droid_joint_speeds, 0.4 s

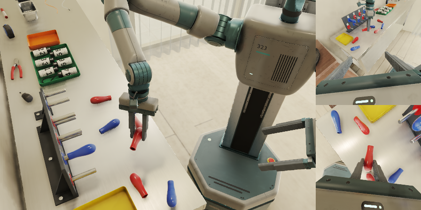R joints -41 122 29 122 -85 55 44, 536 -379 932, 21 5 -98, 14 -99 -2, 34. L joints 57 33 -30 125 -87 85 -7, 512 43 1068, 9 -79 -61, -100 -10 -1, 128. Torso joints 645. Camera 1086 -49 1748, -64 -29 -72, -42 91 0

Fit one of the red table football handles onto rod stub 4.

[0.19, -0.08, -0.12, -0.07, -0.05, 0.14, 0.58, 1.00, 0.00, 0.00, 0.00, 0.00, 0.00, 0.00, 0.00, 0.00, 0.001]
